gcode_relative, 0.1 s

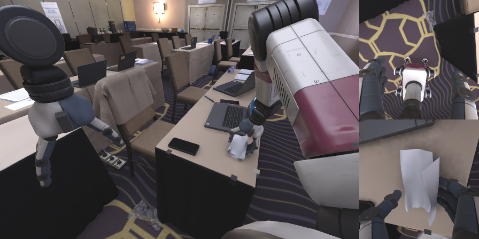R 459 -592 36, 20 10 -97, -87 -44 -22, 71, tips 0 -45 145, 23 43 146, 0 43 147, -23 44 147. L 531 -22 269, 0 0 -100, 0 -100 0, 126, tips 0 76 145, 23 -74 147, 0 -74 147, -23 -74 147. Camera 218 -53 520, 67 -50 -55, -60 -80 0

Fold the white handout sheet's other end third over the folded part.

T1 G91 G1 X1.7 Y0.4 Z0.1 A-0.4 B0.5 C0.0 S79.2
T2 G91 G1 X0.0 Y0.1 Z0.0
